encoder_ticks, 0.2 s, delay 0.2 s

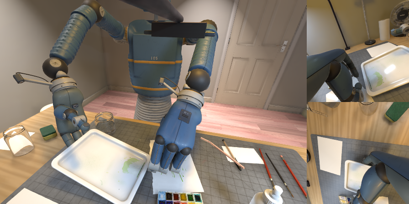R joints 111 4 -2 57 56 -38 82, 995 -184 107, 62 75 -21, -7 -21 -98, 136, tips 27 -6 198, 37 157 200, 7 155 200, -22 156 194. L joints 100 1 27 40 -5 -19 -8, 1005 49 52, 8 -31 -95, -98 17 -14, 10, tips 28 -46 179, 33 -96 178, 11 -70 120, -18 -65 106. Torso joints 170. Camera 1335 54 445, -89 -4 -45, -6 100 2
3316,2091,2028,2702,2680,1611,2986,136,27,-6,198,37,157,200,7,155,200,-22,156,194,3189,2063,2353,2502,1996,1832,1954,10,28,-46,179,33,-96,178,11,-70,120,-18,-65,106,170

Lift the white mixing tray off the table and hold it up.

3314,2096,2036,2706,2686,1619,2974,137,27,-7,198,37,154,200,7,160,199,-22,156,194,3202,2089,2364,2520,1997,1821,1934,3,29,-54,176,33,-96,178,11,-70,120,-18,-65,106,170
